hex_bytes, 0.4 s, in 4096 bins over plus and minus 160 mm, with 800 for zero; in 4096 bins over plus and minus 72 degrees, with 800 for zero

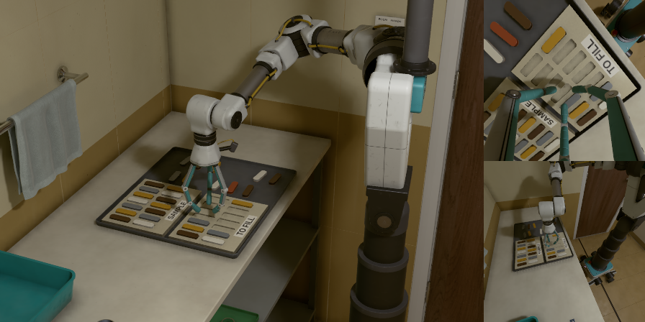R -106 1136 1797, 0 100 0, -13 0 -99, 38, tips 0 -25 199, 22 13 199, -22 13 199. Base. Camera 1188, 0 48 88, 100 1 0

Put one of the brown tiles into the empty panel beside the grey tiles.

A664CF7F980880047AC8D800800800800800800800800800800800800
